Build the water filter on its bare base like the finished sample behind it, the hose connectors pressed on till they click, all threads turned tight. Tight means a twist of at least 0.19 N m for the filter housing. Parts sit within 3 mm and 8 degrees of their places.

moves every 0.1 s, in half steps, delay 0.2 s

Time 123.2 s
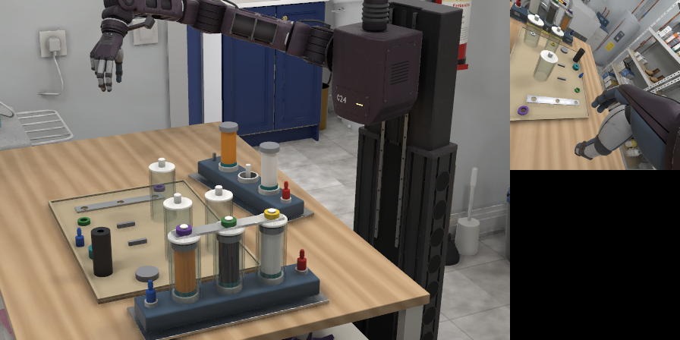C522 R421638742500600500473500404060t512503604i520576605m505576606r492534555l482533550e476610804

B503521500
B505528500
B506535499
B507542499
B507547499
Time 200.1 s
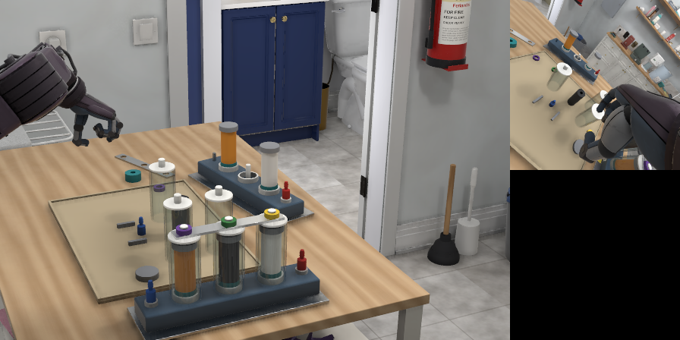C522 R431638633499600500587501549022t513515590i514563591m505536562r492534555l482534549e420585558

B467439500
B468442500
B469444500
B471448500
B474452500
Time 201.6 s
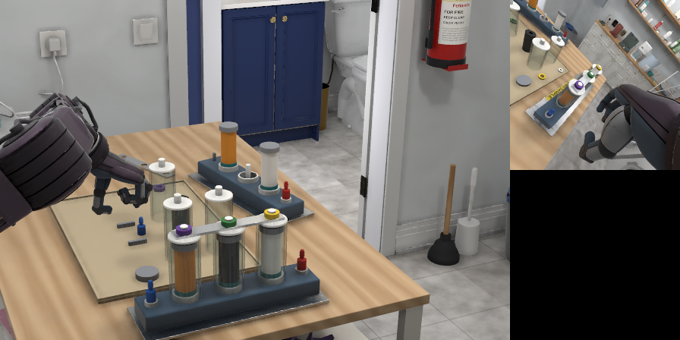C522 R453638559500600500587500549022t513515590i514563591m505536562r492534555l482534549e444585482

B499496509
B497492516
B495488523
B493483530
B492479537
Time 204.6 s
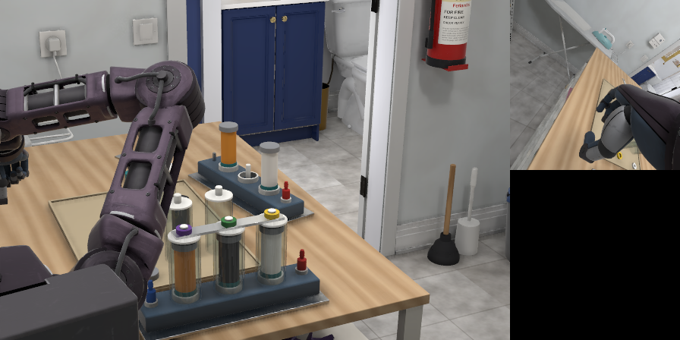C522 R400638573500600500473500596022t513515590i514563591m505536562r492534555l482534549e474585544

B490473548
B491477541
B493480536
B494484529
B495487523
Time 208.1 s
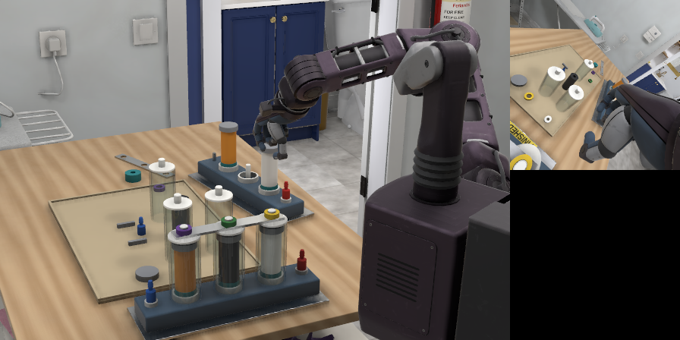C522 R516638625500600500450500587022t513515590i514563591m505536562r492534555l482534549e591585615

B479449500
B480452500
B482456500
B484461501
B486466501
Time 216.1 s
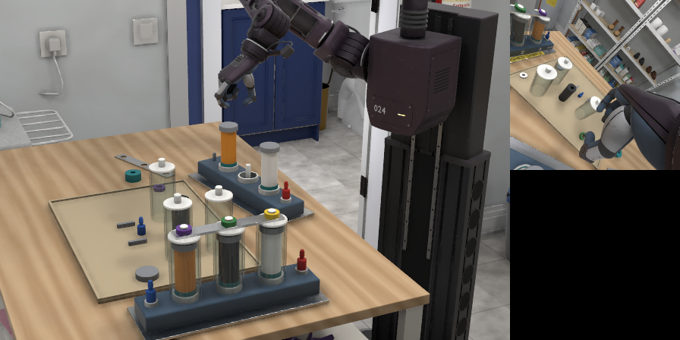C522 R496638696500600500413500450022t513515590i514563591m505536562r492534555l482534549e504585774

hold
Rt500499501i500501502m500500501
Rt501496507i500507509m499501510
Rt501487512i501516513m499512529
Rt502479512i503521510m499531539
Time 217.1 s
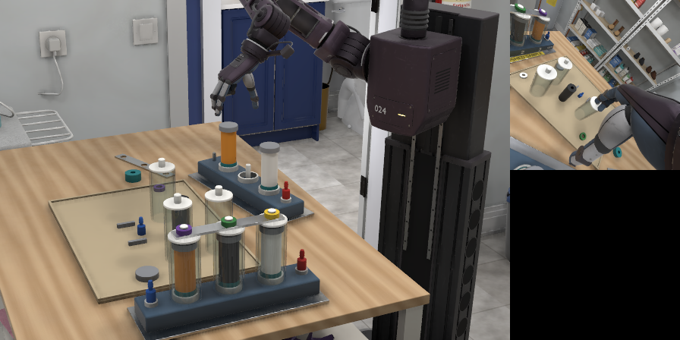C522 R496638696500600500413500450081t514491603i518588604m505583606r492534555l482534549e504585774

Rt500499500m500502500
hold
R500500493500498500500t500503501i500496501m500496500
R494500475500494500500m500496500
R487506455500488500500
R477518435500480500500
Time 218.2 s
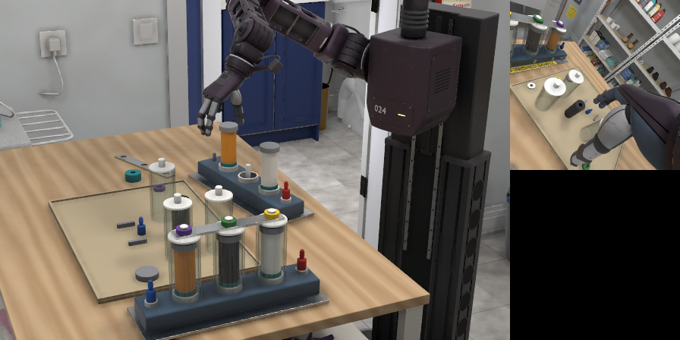C522 R488644678500600501424501435081t513493604i520586605m505586605r492534555l482534549e502590762

R468540417498474501500
R472536429498478501500
R481532444498484501500
R489522466498490501500
R496512485
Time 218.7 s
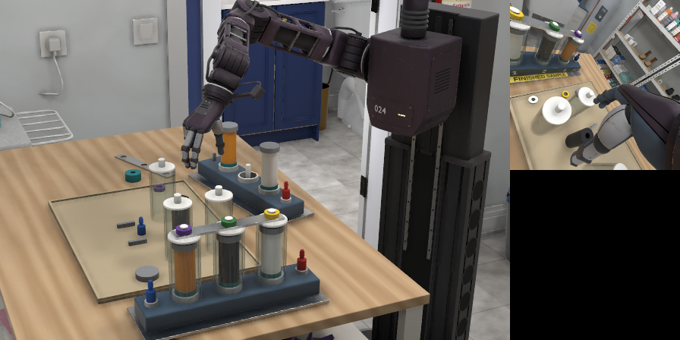C522 R480654658500600501438501421081t513493604i520586605m505586605r492534555l482534549e501601745

R500502497498498501500
hold
hold
hold
B508501500
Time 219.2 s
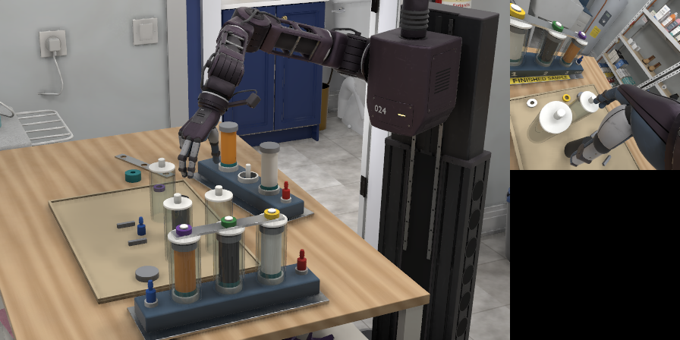C522 R479656655500600500441500419081t513493604i520586605m505586605r492534555l482534549e502605741

B520502500
R501502494 B529503500
B529503500
B518502500
hold
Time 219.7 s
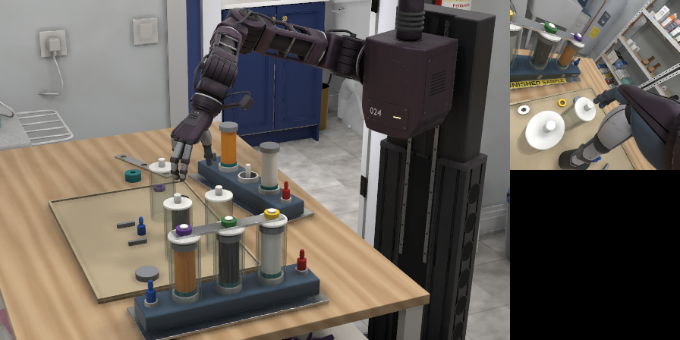C522 R474656648500600500441500419081t513493604i520586605m505586605r492534555l482534549e498605735

hold
hold
hold
hold
R499502496
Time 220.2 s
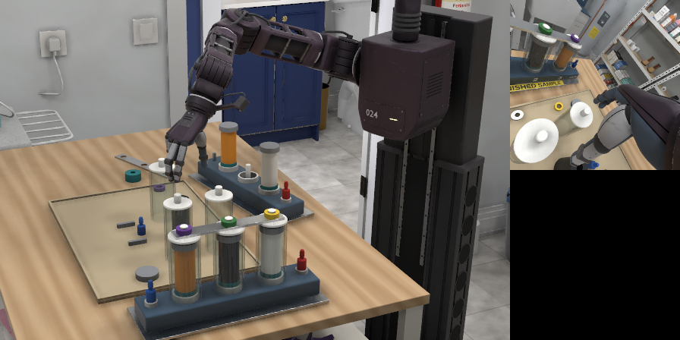C522 R473655647500600500441499419081t513493604i520586605m505586605r492534555l482534549e495605732

hold
hold
hold
hold
R496502488500504500500
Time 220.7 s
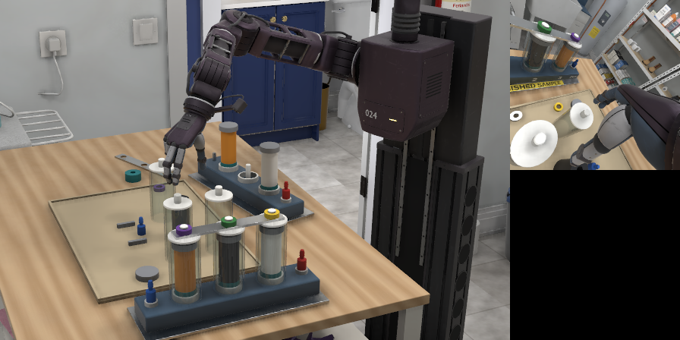C522 R472656646500600500441500419081t513493604i520586605m505586605r492534555l482534549e495605732

R490506480500510500500
R485518469500514500500
R483528468500514500500
R486532471500512500500
R490528480498508501500
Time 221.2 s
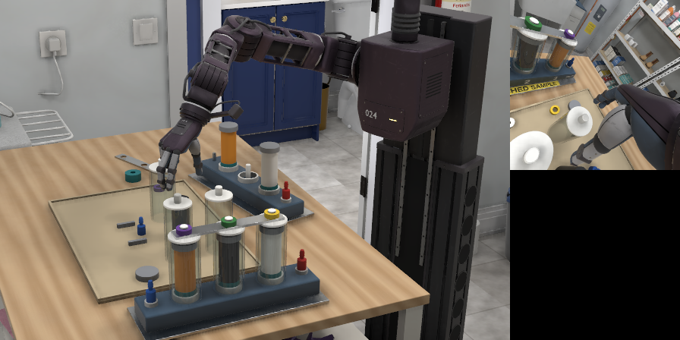C522 R469659642500600500436500423081t513493604i520586605m505586605r492534555l482534549e497607727

R496516491
hold
hold
hold
hold
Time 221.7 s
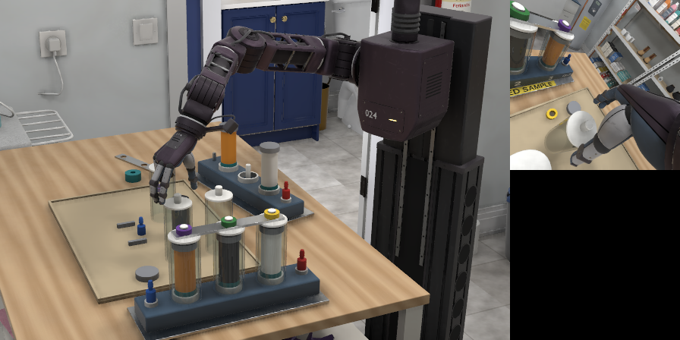C522 R467663638500600500432500426081t513493604i520586605m505586605r492534555l482534549e499612722

R503512500t500507500i500494500m500495500l501499501
R503526500503502500500
R504534502t500506500i500495500m500495500
R504530499t500506500i500495500m500495500
R504522499t500506500i500495500m500495500
R503514500t500506500i500495500m500495500
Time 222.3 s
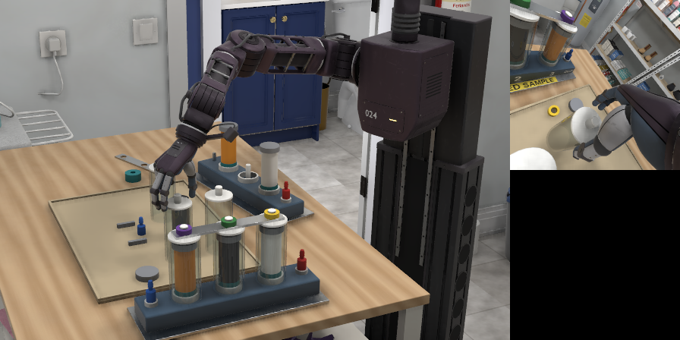C522 R467668639500600501432501427068t513500604i520579605m505581605r492534556l482533550e499614721

R503508500t500506500i500495500m500495500
R503502500t500506500i500495500m500495500
Rt500505500i500495500m500495500
Rt500500501i500500501m500495500
Rt500506500i500498500m500498500
Rt501515499i499493500m500495499r500500498l500500498
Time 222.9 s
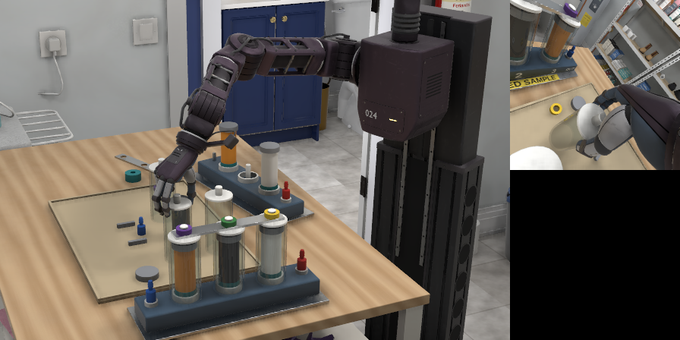C522 R467671638500600501432501427054t513506604i520573605m505573605r492534556l482533550e499616721

Rt501525496i499489499m500491498
Rt502525496i499488499m500489498r500500497
Ri499487499m500488498l501500498
Rr500500498
Rr500500498l501501498
R503486500r500500498l500500498
R503466500
R503436500r500500498l500500498e508464504
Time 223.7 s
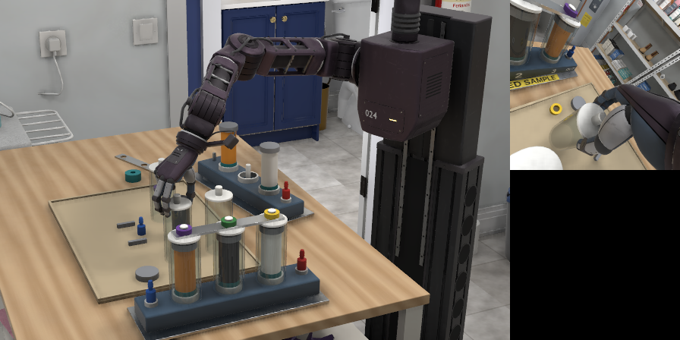C522 R467671639500600501432501427051t513509605i520572605m505572605r492533552l483533546e499616721

R506408501
R512390503498498501500
R523384508500496500500t501524496r500501498l500501499
R535386514500494500500
R546388518500492500500
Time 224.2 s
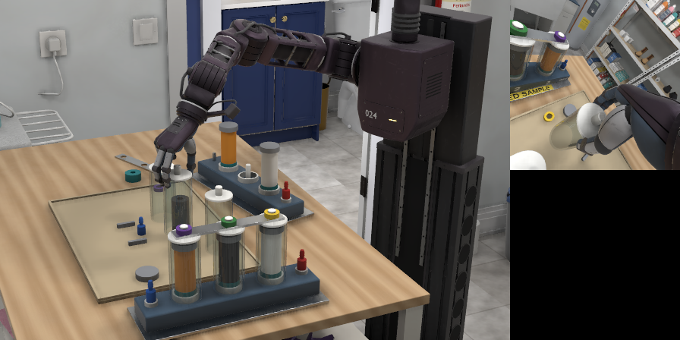C522 R468653639500600500432500427051t513509605i520572605m505572605r492533549l482533544e500608722

R562402523500488500500e508438534
R580428530500486500500e505440544
R597452537500482500500e499448553
R607476543500480500500e496460555
R612488544500480500500e498466551
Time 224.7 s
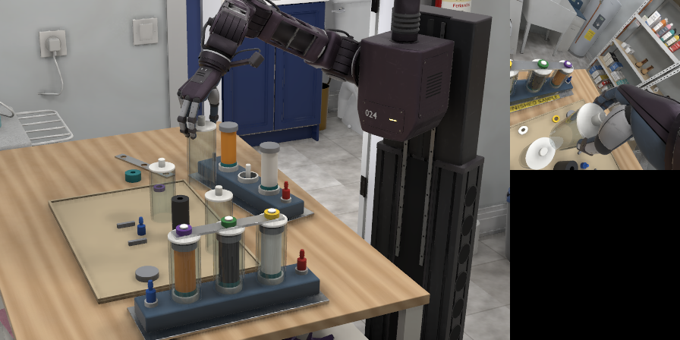C522 R482630644500600500439500421051t512509605i520572605m505572605r492534548l482534544e502594729

R612494544502480499500e499470543
R615492544502480499500e502472536
R615492544502478499500e505474531
R615494544500478497500e512474526
R614494543500480497500
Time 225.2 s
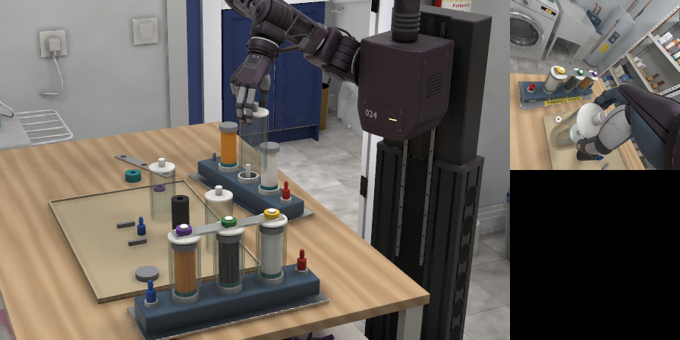C522 R508627655499600500453500412051t512509605i520572605m505572605r492534548l482534544e502585741

R611494542499480498500
R607494540500480500500
R596498536502482499500
R575504527502486499500
R550506517
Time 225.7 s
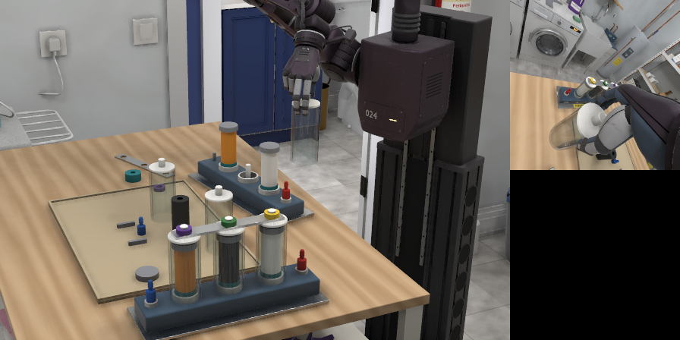C522 R534626665499600499469499405051t512509605i520572605m505572605r492534548l482534544e505579745

Re507492500
R508502501
hold
hold
hold
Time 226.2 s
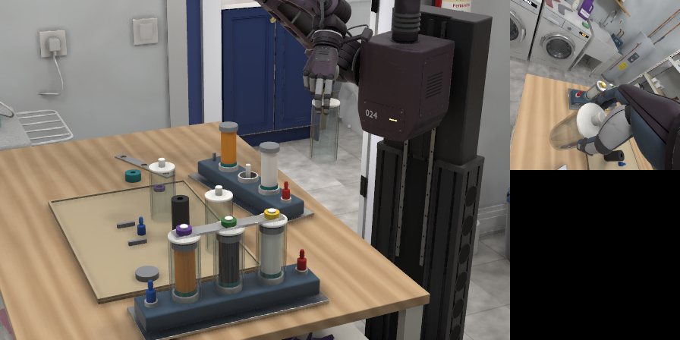C522 R542627668500600500473500404051t512509605i520572605m505572605r492534548l482534544e508576745

R502498499500498500500
B499496495
B496486481
B492473463
B489462448
B487457441
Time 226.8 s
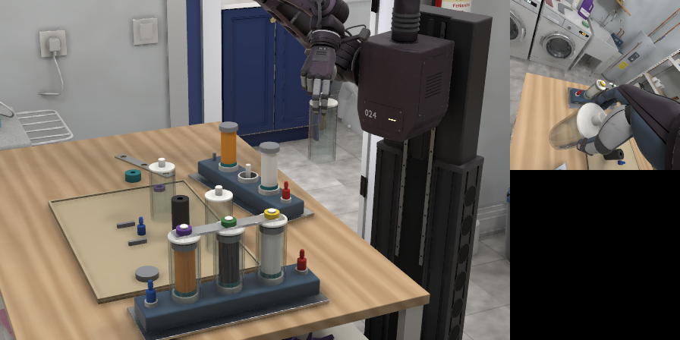C522 R540627670500600501472500404051t512509605i520572605m505572605r492534548l482534544e506577749

B487459444
B490468456
B495482475
hold
hold
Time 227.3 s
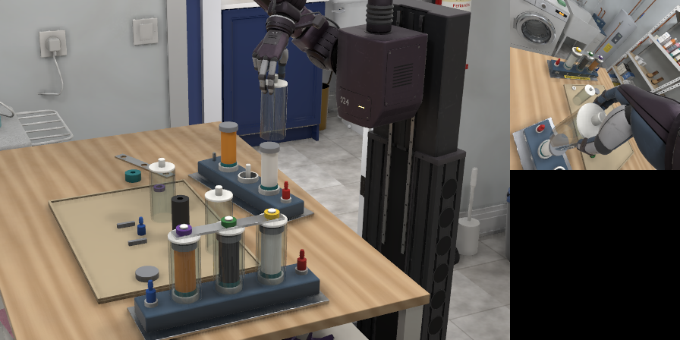C522 R515627705500600499455500411051t512509605i520572605m505572605r492534548l482534544e498577785

hold
hold
hold
hold
hold
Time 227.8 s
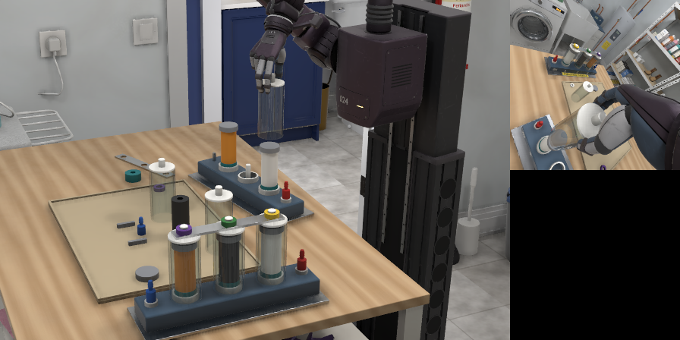C522 R515627704500600500453500412051t512509605i520572605m505572605r492534548l482534544e498577788

hold
R504514495
R503526498
R503524498
R503510498t503524496i499487499r500501499l500501499
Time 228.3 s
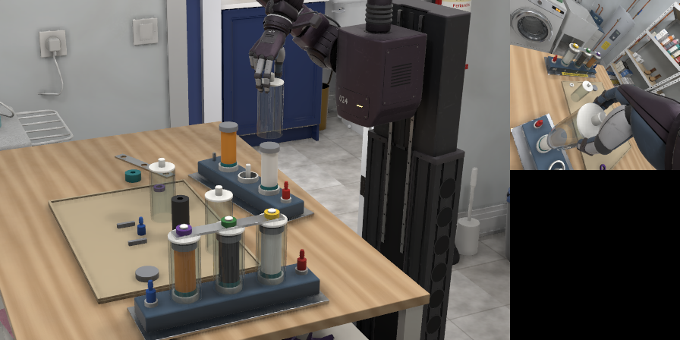C522 R515628705500600500453500412051t512509605i520572605m505572605r492534548l482534544e498577788

hold
hold
hold
R503504500
R503512500
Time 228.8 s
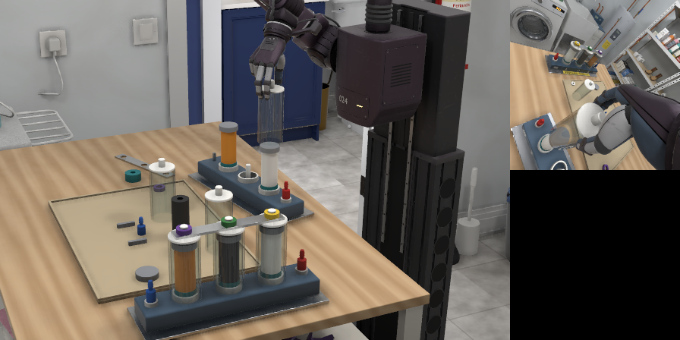C522 R515631705500600500453500412051t514508605i520572605m505572605r492535547l482535543e497578787

R503526500
R503540500
R502560499
R502576499t500524496m500489498r499501500e486522478
R503584498
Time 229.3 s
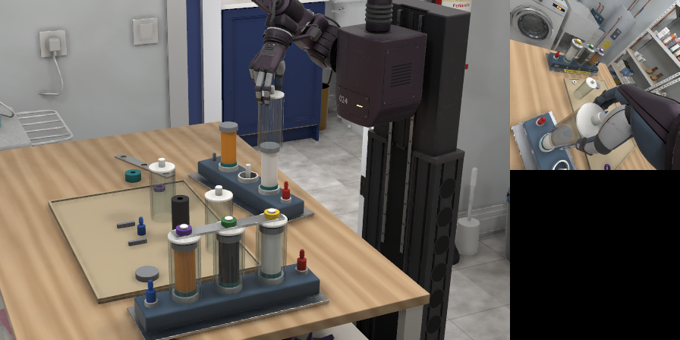C522 R515636705500600500453500412051t514508605i520572605m505572605r492535547l482535543e496579786

R504580499
R504568499
R503552500
R502530499500502500500
hold
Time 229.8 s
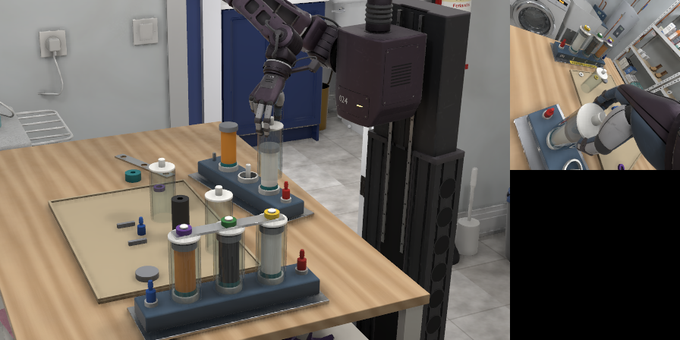C522 R515654705500600500453500412051t512509605i520572605m505572605r491536547l482535543e492586780

hold
hold
R503500500
R503506500
R503510500
R503512500
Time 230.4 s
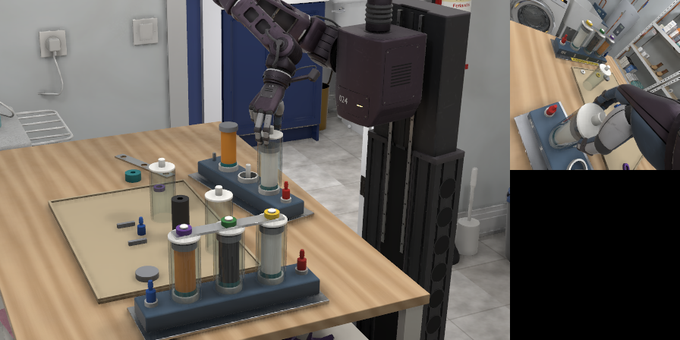C522 R515658705500600500453500412051t512509605i520572605m505572605r491536547l482535543e490589778

R502508499
hold
hold
R503500498500516500500t502521496e511490484
R502500496500536500500t502519497i498487499m500489498
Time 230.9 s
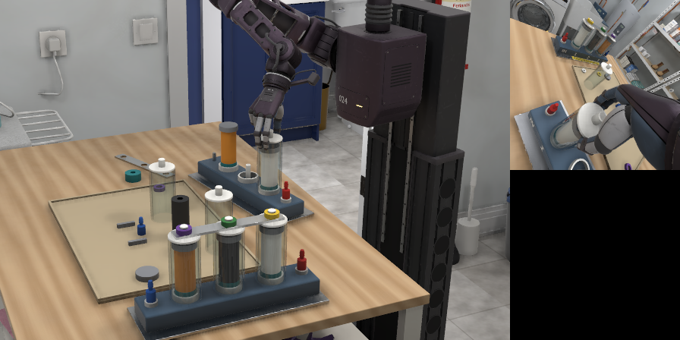C522 R515660705500600500453500412051t512509605i520573605m505573605r491536547l482535543e490590778

R502500493501560502500t502518498i498488500m500490499
R502500496501576502500t502517498i498490500m500492499e549468436
R503500498500586500500t502517498i499491500e575450430
R503500498498584501500t502517498m500493499e583448434
R503496498500558503500t502516498
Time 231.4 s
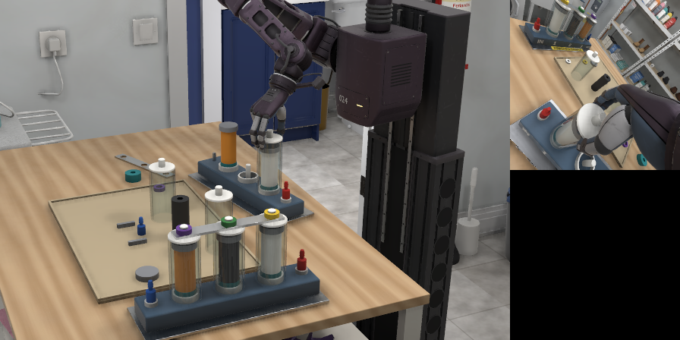C522 R515660705500600501426501433052t512508604i520572606m505572605r491536547l482535543e495586769

R502494499i499492499
R500494500
Rm500493499
R502494499i499492500
R502494499500500500500t502516499
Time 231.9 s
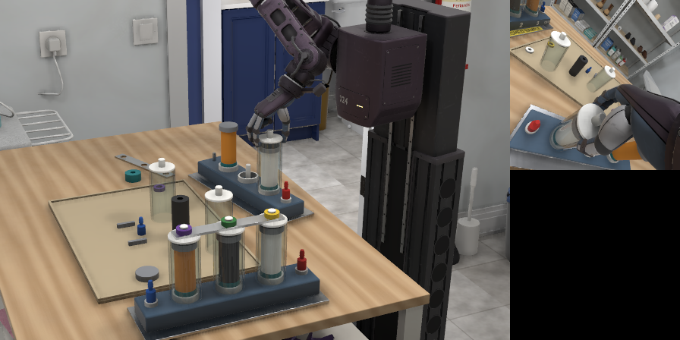C522 R515660705500600500405500468052t512507604i520572605m505572605r491536547l482535543e506580760

hold
hold
R503498500
hold
hold
hold
R503498500
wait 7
R503500500t502512499i499494500m500495499
Rt501505500i500498500m500498500
Rt500499500i500501500m500501500
Rt500497500i500503500m500503500
Rt500495500i500505500m500505500
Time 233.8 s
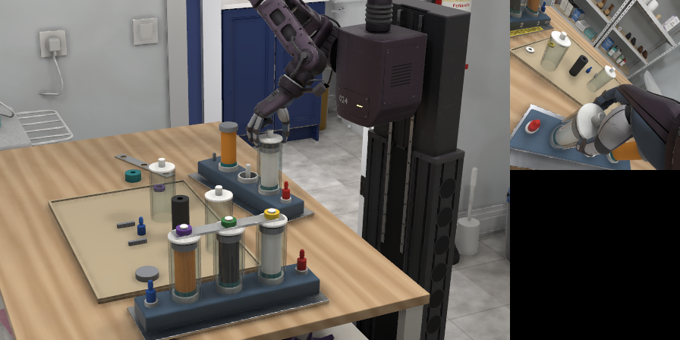C522 R515660705500600500405500468054t513507605i520573606m505573606r491536547l482535543e506580760

Rt500491500i500509500m500508500r500499503l500499501
Rt500493500i500505500m500506500l500498504
Rm500503500r501498504l500499503
R502498499r500499505l501499505
R504494499r500500503
R507490500r500501503l501499503e514484502
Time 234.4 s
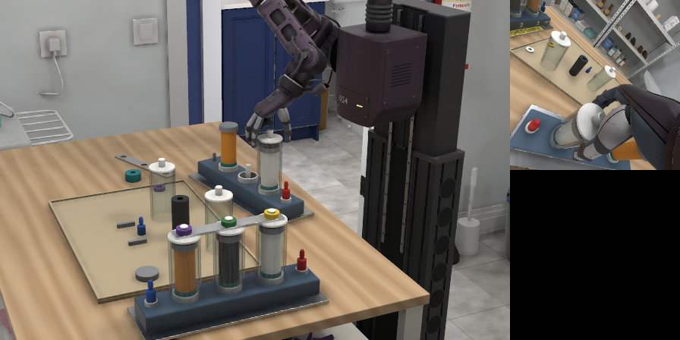C522 R515660705500600500405500468070t513498605i520580606m505581605r491535550l481534545e506580760

R511490502r500500502e523478501
R514492505l500500501e524478502
R511494522l500500501e512482513
R511496542
R514498552
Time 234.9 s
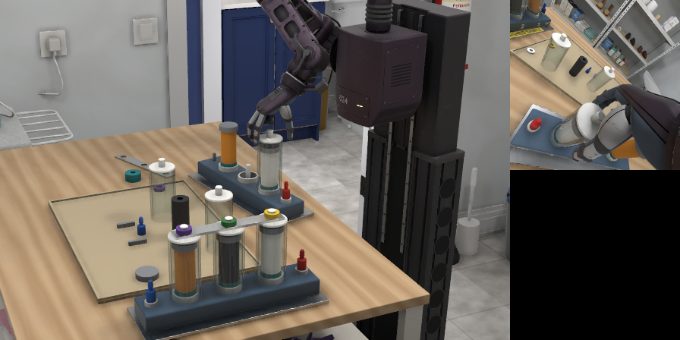C522 R516659705500600500405500468070t513498605i520580606m505581605r492534555l482533549e509576760

R521500549
R532498536i499491501
R541498525i500490502
R544500509i501489502
R548500497i502491501
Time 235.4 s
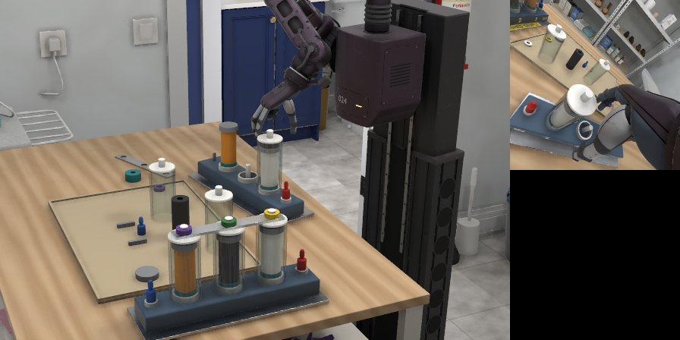C522 R519659715500600500405500468074t513498605i519587604m505581606r492534555l482533550e510573765

R546500481i502493501
R542502466e515510464
R533502453i503500500e503524460
R525502449i503504500e492534459
R512502446i501506500e483540463
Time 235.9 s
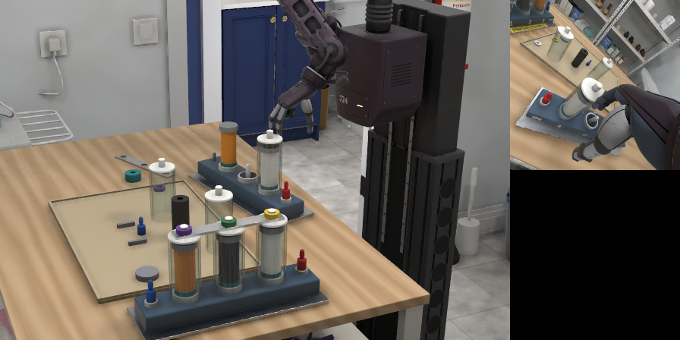C522 R529658714500600500405500468067t513498605i518574606m505581606r492534555l482533550e515572759

R498502444i500505500m502505500e477542469
R484504452m502507500e480534483
R471504461m502509499
R462504476m501510499
R457502489m500511499
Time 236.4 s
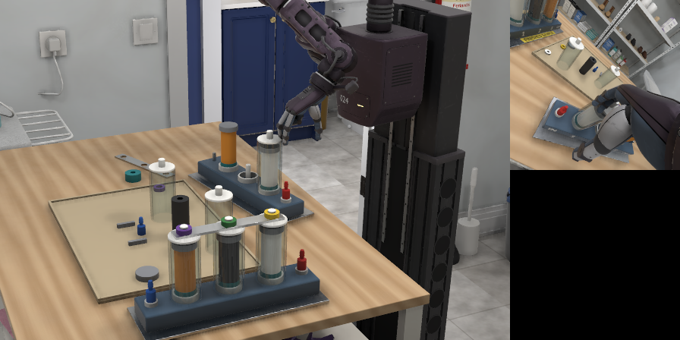C522 R532658703500600501405500468067t513498605i520580606m506575605r492534555l482533550e513581751

R457502502m499509500e483494520
R456502515m498507500e493480528
R463500530m497503500e502468536
R469500543m496500500e505466541
R479498553m496497501e510462540
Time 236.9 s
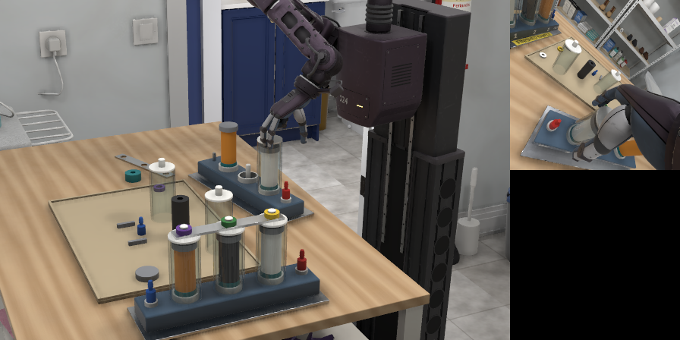C522 R522659700500600500406500467073t513498605i520580606m508586605r492534555l482533550e509581754

R489500556i499499500m497494501e506468538
R503500555i498495501m499494501
R517500547i497492501m501496500
R531498535i498490502
R539498523i499489502m501499500
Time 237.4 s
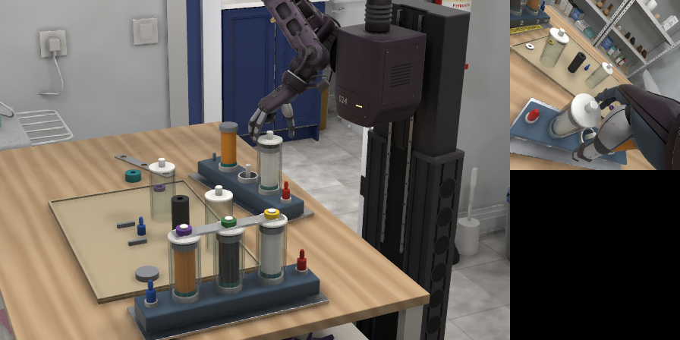C522 R517659711500600500405500468075t513498605i521588604m504583605r492534555l482533550e510574763

R544500509i501490501
R548500497i501491501
R546500481
R542500469i503498501e518510464
R534502455i503501500e503524460
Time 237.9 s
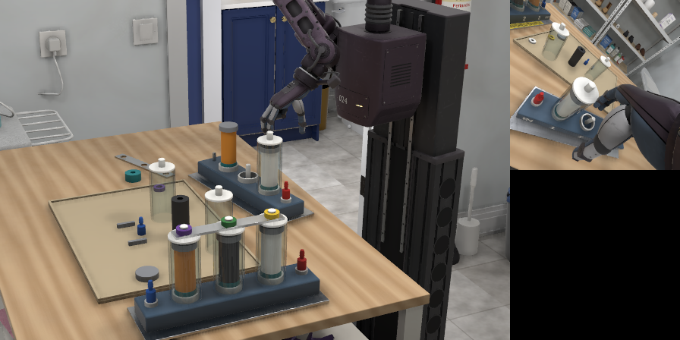C522 R525659717500600500405500468069t513498605i517577605m505581605r492534555l482533550e514572762

R525502449i503504500e490536460
R511502444i501505500e483542463
R498502444i500505500m502505500e477544469
R484504452m502507500e477536482
R474504462m502509500
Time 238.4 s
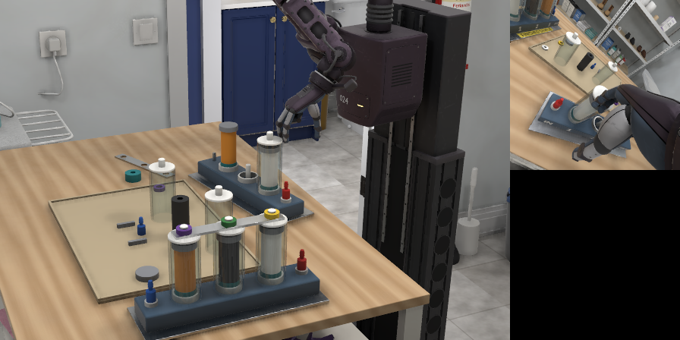C522 R532659708500600500405500468066t513498605i520577606m504575605r492534555l482533550e515577753

R464504475m501511500
R458504487m500511500
R454502502m499510499e484494522
R456502515e493478528
R461500531m497503499e501468534
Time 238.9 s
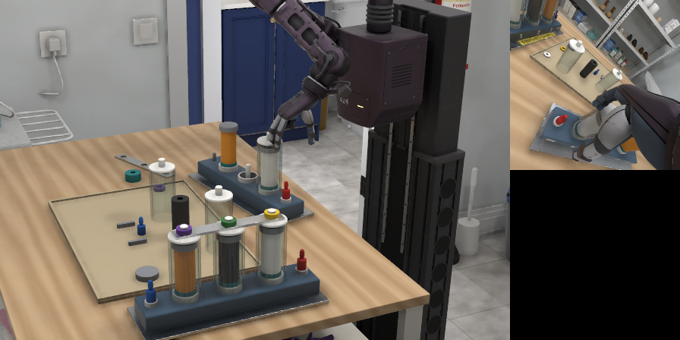C522 R527660699500600501405500467070t513498605i520580606m508581606r492534555l482533550e510583752

R469500543m497499500e504464539
R478498551m497497500e510464540
R489500556m498495501e506470538
R503498555i499495500m499495501e504478532
R519498548i498493501m501496501
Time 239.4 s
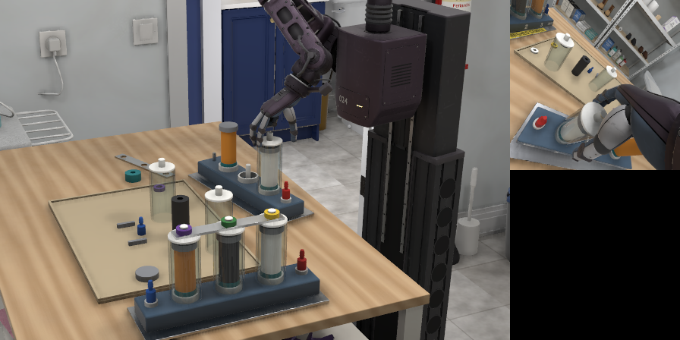C522 R518660706500600500405500467076t513498605i521585605m505587604r492534555l482533550e510576760

R530498537i499491501m501497500
R541500525i500490501
R547500510i501491501
R550500497i501493501
R547500483e517506470
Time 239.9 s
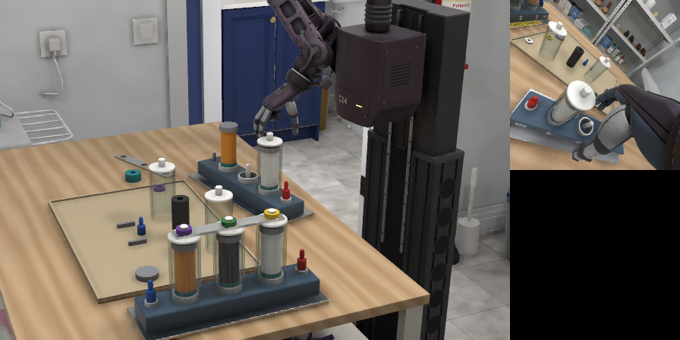C522 R521660717500600500405500468071t513498605i518582605m505581605r492534555l482533550e512572764

R543500468i503498501e504520462
R534500455e493532458
R525500447i502503500e489538458
R513502443i500504500e485542464
R500502443i499504499e483540470
